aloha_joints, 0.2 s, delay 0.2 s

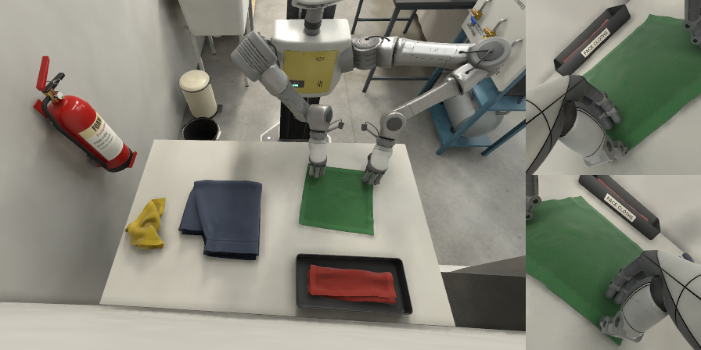R joints 124 25 -123 132 53 -60 147, 509 49 19, 3 0 -100, 100 -2 3, 28, tips 15 29 134, 25 72 135, 7 73 135, -11 73 131. L joints 96 84 -119 141 28 -47 93, 531 249 19, 3 -1 -100, -97 23 -3, 27, tips 15 -29 134, 25 -73 135, 6 -72 136, -12 -74 131. Torso joints 556. Base. Camera 1043 -111 919, -48 -6 -87, -6 100 -4
[1.667, 1.463, -2.084, 2.463, 0.490, -0.825, 1.616, 0.26, 0.015, -0.029, 0.134, 0.025, -0.073, 0.135, 0.006, -0.072, 0.136, -0.012, -0.074, 0.131, 2.173, 0.434, -2.153, 2.296, 0.917, -1.045, 2.559, 0.27, 0.015, 0.029, 0.134, 0.025, 0.072, 0.135, 0.007, 0.073, 0.135, -0.011, 0.073, 0.131, 0.556, 0.000, 0.000, 0.000]

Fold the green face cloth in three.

[1.664, 1.459, -2.083, 2.458, 0.489, -0.824, 1.618, 0.18, 0.016, -0.035, 0.134, 0.025, -0.068, 0.135, 0.006, -0.068, 0.136, -0.012, -0.070, 0.131, 2.166, 0.435, -2.152, 2.290, 0.917, -1.046, 2.553, 0.21, 0.016, 0.032, 0.134, 0.025, 0.069, 0.135, 0.007, 0.069, 0.135, -0.011, 0.069, 0.131, 0.555, 0.000, 0.000, 0.000]
